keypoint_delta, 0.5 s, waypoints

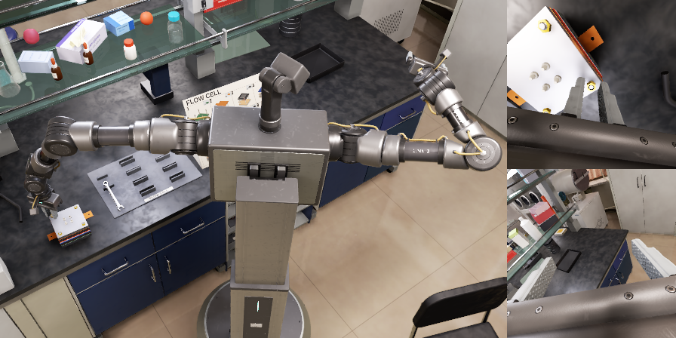R 634 1066 1433, 25 29 92, 94 18 -30, 110. L -721 1619 1147, 0 100 0, -96 0 29, 21. Base. Camera 1710, 3 76 65, 100 -3 0

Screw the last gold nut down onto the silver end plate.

R500500500 L500501500512499463486499537 B500500500
